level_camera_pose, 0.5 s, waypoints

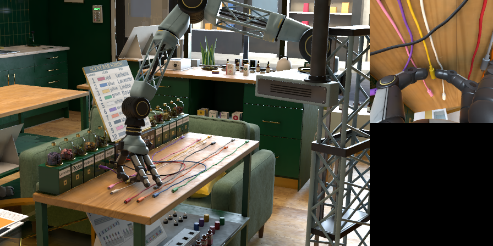R -198 684 2021, -8 98 -19, 75 -6 -66, 14, tips 0 -20 158, 30 127 155, 0 18 160, -30 124 157. Base. Camera 1569, 0 22 98, 100 -2 0
R451671755492598481575494434014t500500500i500500500m500500500r500500500 B500500500

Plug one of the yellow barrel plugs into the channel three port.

R451672755492598481575493434015i500499502
